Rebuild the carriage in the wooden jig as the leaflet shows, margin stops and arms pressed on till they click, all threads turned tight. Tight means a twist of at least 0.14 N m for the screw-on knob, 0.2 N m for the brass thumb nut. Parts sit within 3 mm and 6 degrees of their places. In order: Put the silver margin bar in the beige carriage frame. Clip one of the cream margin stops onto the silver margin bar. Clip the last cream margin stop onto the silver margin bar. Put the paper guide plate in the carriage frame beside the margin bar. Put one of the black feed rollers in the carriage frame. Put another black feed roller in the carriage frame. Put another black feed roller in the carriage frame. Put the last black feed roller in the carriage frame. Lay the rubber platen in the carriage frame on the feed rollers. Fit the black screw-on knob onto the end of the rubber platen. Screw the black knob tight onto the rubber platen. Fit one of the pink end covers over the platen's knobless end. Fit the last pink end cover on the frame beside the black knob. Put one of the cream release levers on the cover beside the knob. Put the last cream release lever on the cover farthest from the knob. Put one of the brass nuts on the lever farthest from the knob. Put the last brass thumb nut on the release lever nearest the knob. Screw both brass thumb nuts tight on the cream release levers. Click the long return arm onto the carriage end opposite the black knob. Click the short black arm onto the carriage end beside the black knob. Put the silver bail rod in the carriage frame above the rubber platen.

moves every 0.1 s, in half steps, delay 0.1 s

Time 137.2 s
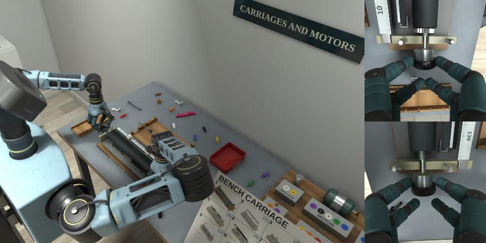C541 R487739441503599512570490570032t519475631i519523631m481518629r481483629e511650373 L413738513497598483431485429028t519521630i519476631m481493626r481507626e340670498

R481500492572496437500t500504499e510538490 L506508505441502563500
R483496499549498462500e513550493 L502506501464502541500
Rt500501500e507528498 L497504497485500519500
R494494501t500499500i500497499
Ri500499500r500499500
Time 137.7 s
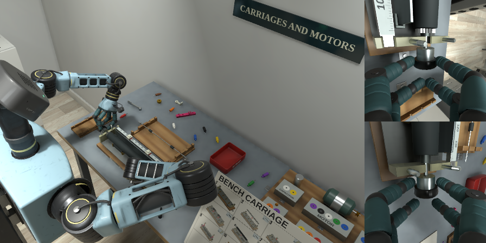C541 R485739440533582547558443558030t519478630i519524631m481518629r481483629e512652370 L414738514467582453442443442028t519522630i519478631m481493626r481507626e368674502

Rt500499501m500503501r500496501
Rt500503501i500496500m500499502r500500502
hold
Rt500505500i500495500
R498500499499500502500t500501500i500499500m500499500r500499501 L495504496503500500500
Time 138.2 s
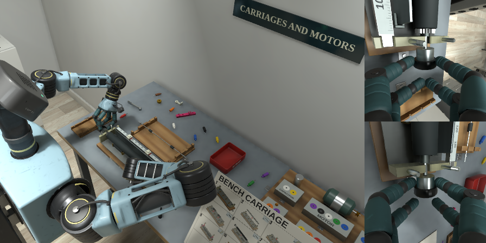C541 R485739440534581547557442558025t519480631i519521631m481518631r481482631e512652370 L414738514467582453443443442028t519522630i519477631m481493626r481507626e368674502

Rt500504498i500494498m500495498r500504498
R500498500497500503500i500493498m500494498r500505498 L495502496504500498500
R501498498491500508500 L494502495508502494500
R506498499467502527500t500505499i500492498m500496499r500504499e502492488 L492502494529502474500
R509498502443502551500i500493498 L489500491549502452500
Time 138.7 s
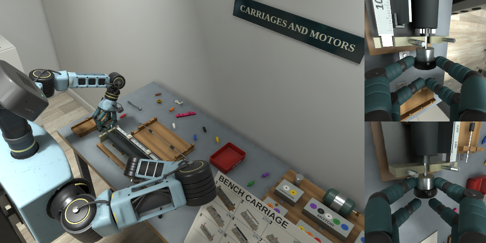C541 R485739441531584544559446560023t519481630i519520631m481513629r481486629e512651370 L414738514469584455441446440028t519522630i519477631m481493626r481507626e366673502

R511496506426502571500t499506499i500491498m500497499r500504499e499506507 L486500489566500438500
R512496510420502582500t499506499i500489497m500496499r500504499e495534535 L485502487571500432500
R513500513419502586500t499507498i500487496m500495498r500505498e486562568 L486504489573498430500
R511502512419500586500t499509497i500487496m500495498r500505498e471586595 L488506490571500429500
R508504509424500580500t500511496i500487495m500494497r500506498e453594609 L489508491567500434500e404494450
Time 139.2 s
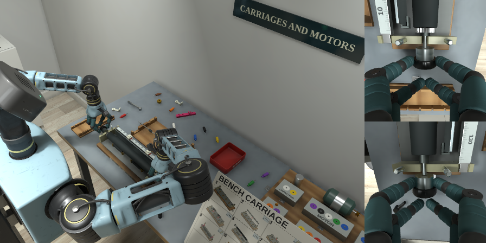C541 R486739441484598493570516570022t519480631i519518630m481508628r481491628e511654374 L413738512511599500431508428028t519521630i519477631m481493626r481507626e337668497

R506506508431500572500t500512496i500486495r500505498e431598616 L489508494561500438500
R503506505443500560500e419588609 L492508494549502450500
R500502503464500538500 L495506496531502466500
hold
L500502500
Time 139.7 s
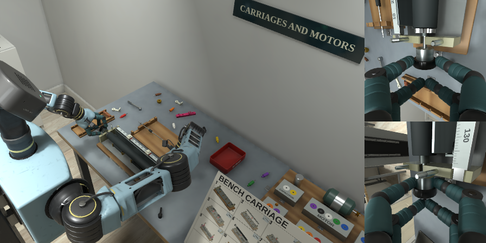C541 R486739442445572457550570551021t519481631i519518630m481506627r481493627e499672396 L412738512546582533442556441028t519521630i519477631m481493626r481507626e316667484

hold
Rt500508497i500490496m500501500r500499500
Rt500504499i500494499m500505502r500495502
hold
Rt500503499i500496499m500502501r500498501
Rt500501499i500499499m500498499r500502499 L500502500500500503500
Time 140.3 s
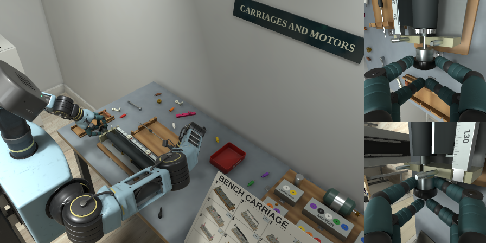C541 R486739442445571456550570551022t519481631i519520631m481510628r481489629e498673397 L412738512547582534443557441028t519521630i519477631m481493626r481507626e315666483

R500500497503500500500t500499500i500501500m500499499r500501499 L500502500499500504500i499518495
R500500497505500497500t500496500i500503500m500501499r500499499 L502500501496500505500i499518495
R500498497513500487500t500495500i500505500m500508501r500492501 L502500504490498512500i499518495
R499496494531500468500t500495500i500505500m500511502r500489502 L502500507474498528500i499518494
R496494492549502450500t500498500i500502500m500511503r500489503 L504500508458500546500i499518494
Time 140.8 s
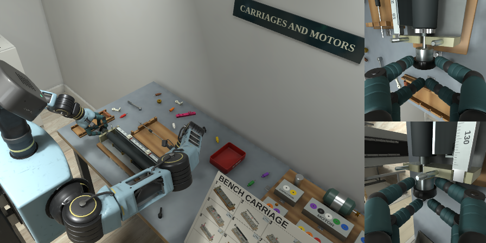C541 R486739442450577461554563555032t519476631i519524631m481514628r481485629e502669393 L412738512541586529440550438028t519521630i519476631m481493626r481507626e317666485

R495494491566502435500m500508502r500492502 L507500511442500558500i499518494
R490494490576500425500i500499500m500506501 L510502510433500567500i499518494
R489494491582500422500m500504501r500497501 L510502510429500571500i499518495
R484496487583498420500e513426428 L508504509428500573500i499518495e670504561
R482500488583496421500t499503500e508464455 L508508509427500574500i499518495e684512544
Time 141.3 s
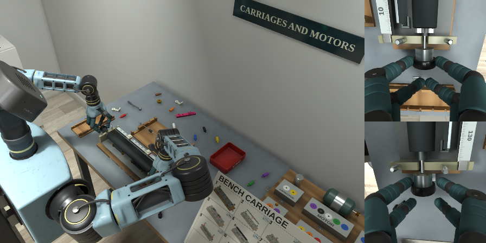C541 R487739441494600504571501570034t519474631i519524631m481523631r481477631e511653375 L413738513503599490430495429028t519521630i519476631m481493626r481507626e336666497

R480502489582496422500 L506508508428500573500i499518495
R480498496564498444500 L505508504446500554500i499518495
R483494502541498469500 L500506500469502532500i498518495
Rt501500500 L497504497490502512500i498517495
R496496499 Li498517495
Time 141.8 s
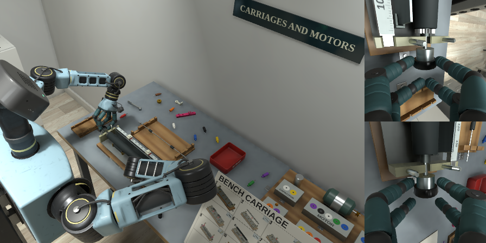C541 R485739441534582547558443558032t518477631i519525631m481524631r481476631e512651371 L414738514467581452442443442028t519521630i519477631m481493626r481507626e369670502

Rt500499500 Li498517495
Li498517495
Rt500505500i500495500m500495500r500505500 Li498517495
Li498517495
R498500499499500502500t500505500i500495500m500495500r500505500 L495502496503500500500i498517495
Rt500501500i500499500m500495500r500505500 Li498517495
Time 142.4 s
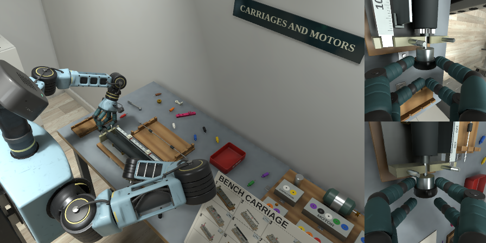C541 R485739441534581547557442558026t519479631i519522631m481521631r481479631e512651371 L414738514466581453442442442028t519521630i519477631m481493626r481507626e369670502

R498498499497500503500t500504499i500495499m500496499r500504499 Li498517495
R498498499497500503500t500505498i500492498m500494498r500506498 L495502496503500497500i498517495
R503498500484502513500e502496491 L494502495513502487500i498517495
R507498501461502535500t500506498i500491497m500495498r500505498e503492484 L491502492535502467500i498517495
R510498503436502559500t500507498i500491497m500496499r500504499 L488500490556500447500i498517495
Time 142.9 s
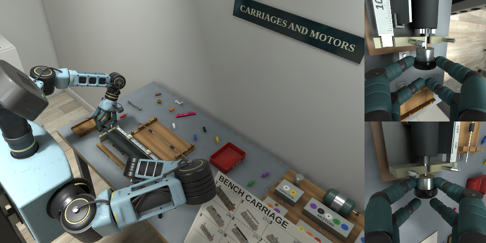C541 R485739441532584545559446560022t519481631i519520631m481514630r481486630e512651370 L414738514469583455441445440028t519521630i519477631m481493626r481507626e367670502

R512496507424502575500t500507498i500489496m500496498r500505498 L486500489569500435500i498517495
R511498512419502584500t499508498i500487496m500495498r500505498 L486502489573500430500i498517495
R513500513419502586500t499509497i500486495m500495498r500505498 L486504489573500430500i498518495
R510502510420500585500t499511497i500485495m500495498r500505498 L488506490570500430500i498518495
R508504509428500578500t500512496i500484495m500495498r500505498 L489508491565500437500i498518495
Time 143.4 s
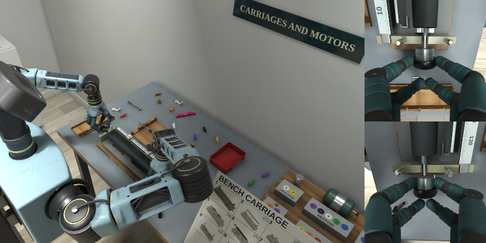C541 R486739441486599496570513570021t519481631i519519630m481508627r481492627e511654376 L413738512510600498430505429028t519521630i519476631m481493626r481507626e335666497

R506506508432500571500 L492508494558500442500i498518495
R503504505449502554500 L494506495544500456500i498518495
L497504497527502473500i498518494
R500500500490500512500 Li498518494
Li498518494
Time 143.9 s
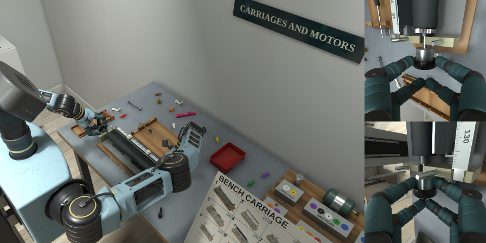C541 R486739442445572457551569551021t519481631i519518631m481507627r481494627e498674396 L412738512545583533442555440028t519521630i519477631m481493626r481507626e316667484

R498498499500500500500 Li498518494
Rt500510496i500487495m500498499r500501499 Li498518494
Rt500507498i500492497m500503501r500497501 Li498518494
Rt500505499i500493498m500502501r500498501 Li498518494
Rt500501500i500498500m500500501r500501500 L500502500499498502500i498518494
R501500498501500498500t500499500i500501500m500500499r500500499 Li498518494
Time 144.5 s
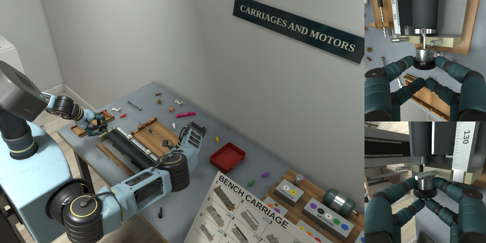C541 R486739442444571456550570551022t519481631i519520631m481508628r481492628e498674396 L412738512546582534442557442028t519521630i519477631m481493626r481507626e315666483

R500500497504500495500t500497500i500503500m500502500r500498500e506488499 L500500500496500505500i498518494
R500498497510500490500t500495499i500505499m500506500r500494500 L502500501492500509500i498518494
R499498494527500473500t500494499m500511502r500488502 L503500505477500525500i498518494
R496494492545500454500t500497500i500502500m500511503r500488503 L505500507461500541500i498518494
R496494489563500435500t500500501m500510503r500490503 L505500509444500555500i498518494
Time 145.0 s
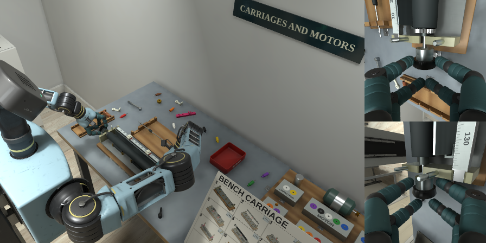C541 R486739442452579463556561556033t519475631i519524631m481515628r481485628e501670394 L412738512540587528439548437028t519521630i519477631m481493626r481507626e317666485

R492492488575500427500r500494502 L508500509434500565500i498518494e625496578
R489494491582500422500t500501500m500504501r500496501 L508502512429500571500i498518495e651494577
R486496489583498420500t500502499e513418428 L510504510427500574500i498518495
R482500488583496421500e509456448 L508506509427500574500i498518495
R482502488582496422500t499503499m500501500e514520470 L508508509427500574500i498518495
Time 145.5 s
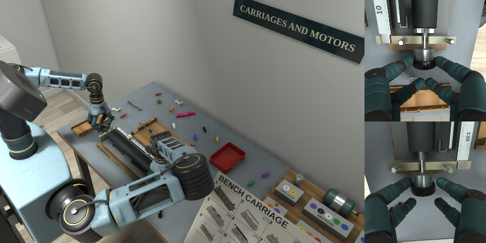C541 R487739441504599513570488570034t519474631i519524631m481523631r481477631e511649373 L413738513495598482431483430028t519521630i519476631m481493626r481507626e341666499

R480498496569498440500t499503499e513546490 L506508505442502558500i498518495
R483494502546498465500t500501500e510540498 L502506501465502536500i498518495
R487492503523500485500e504522501 Li497517495
Re500506503 L494502495i497517495
Li497516495
